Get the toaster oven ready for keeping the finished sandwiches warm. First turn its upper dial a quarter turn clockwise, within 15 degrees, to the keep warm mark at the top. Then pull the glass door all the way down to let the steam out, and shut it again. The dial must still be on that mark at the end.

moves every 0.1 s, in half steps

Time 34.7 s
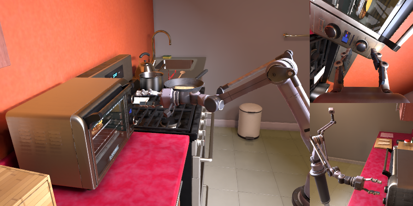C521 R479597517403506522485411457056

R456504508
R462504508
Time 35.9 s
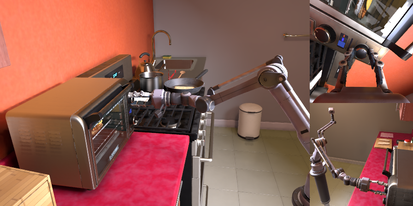C521 R471598519403505522486411457040

R500500500474500505490
R500500500447502512490
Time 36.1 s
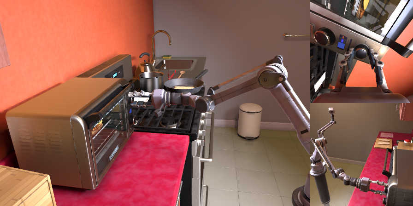C521 R471598519402505522488406469040

R500502500423504517500
R500502500409506520500
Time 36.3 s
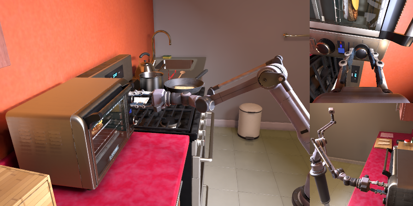C521 R471597519402504521495400499040

R500502500401506522500
R500502500401506522500
